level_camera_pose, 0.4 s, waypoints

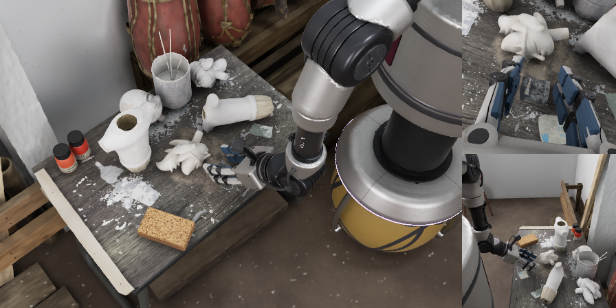R -21 1066 659, -60 64 48, 62 0 79, 52. Camera 1105, 0 84 54, 100 0 0
R495766415440564548562500579052

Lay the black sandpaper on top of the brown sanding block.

R495767415439564547562500579058
